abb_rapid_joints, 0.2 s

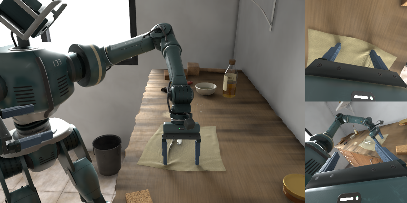R joints 20 36 2 128 -64 72 -22, 347 -111 1119, 4 100 -7, 97 -5 -24, 110. L joints -61 137 42 95 -66 44 -11, 531 230 916, 22 -23 -95, -73 -68 0, 89. Torso joints 371. Camera 960 -298 1417, -66 63 -40, 70 72 -2
T_ROB_R: MoveAbsJ [19.8,36.2,1.5,127.9,-63.5,71.7,-22.0], vmax, fine, tool0;
T_ROB_R: g_MoveTo 110.0;
T_ROB_L: MoveAbsJ [-61.3,137.1,41.9,95.4,-65.8,44.0,-10.6], vmax, fine, tool0;
T_ROB_L: g_MoveTo 88.7;
Set_torso [370.9];

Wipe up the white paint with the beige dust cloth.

T_ROB_R: MoveAbsJ [19.9,36.2,1.4,127.8,-63.6,71.7,-22.0], vmax, fine, tool0;
T_ROB_L: MoveAbsJ [-61.6,137.4,41.6,95.4,-66.5,43.2,-10.1], vmax, fine, tool0;
